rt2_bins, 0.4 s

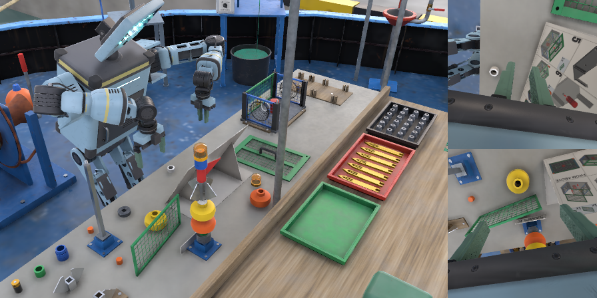R 467 -196 348, 0 1 -100, -1 100 1, 110. L 351 261 248, -1 0 -100, 100 0 -1, 24. Base. Camera 1453 -1089 1300, -48 66 -58, 81 59 0

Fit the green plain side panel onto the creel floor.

0 128 128 128 128 128 128 0 128 128 128 128 128 128 199 134 73 128
